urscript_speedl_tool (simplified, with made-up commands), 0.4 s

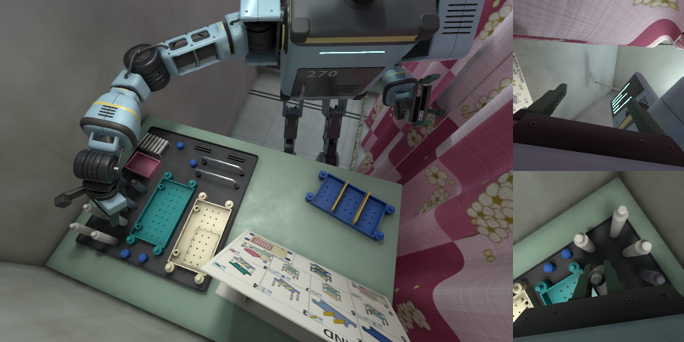R -438 659 194, -28 90 -32, -78 -2 63, 21. L 462 518 479, -25 -80 -54, 10 -58 81, 110. Base. Camera 741, -3 89 46, 100 3 0

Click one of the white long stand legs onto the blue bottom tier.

right: speedl(in_tool([-0.066, -0.146, -0.097, 0.10, 0.01, -0.19]), a=5)
right: rq_move(255)
left: speedl(in_tool([0.000, 0.000, 0.000, 0.00, 0.00, 0.00]), a=5)
left: rq_move(0)
set_base([0.000, 0.000, 0.000])
